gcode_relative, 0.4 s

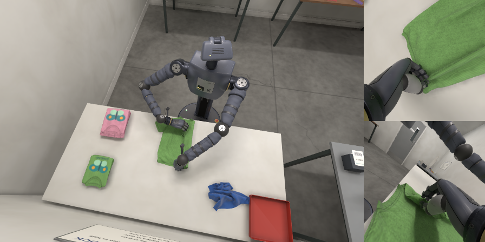R 353 -50 37, -11 52 -85, -18 83 53, 1, tips 16 41 123, 21 57 125, 4 56 125, -12 52 122, -27 54 110. L 638 45 27, -18 46 -87, -33 80 50, 0, tips 15 -43 122, 21 -57 124, 4 -57 124, -12 -54 122, -27 -56 109. Base. Camera 857 113 1298, -39 -15 -91, -37 93 1

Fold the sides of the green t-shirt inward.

T1 G91 G1 X0.5 Y-1.9 Z-4.6 A0.6 B0.5 C0.0 S0.5
T2 G91 G1 X-0.1 Y-1.7 Z-1.9 A0.5 B0.7 C0.0 S0.0
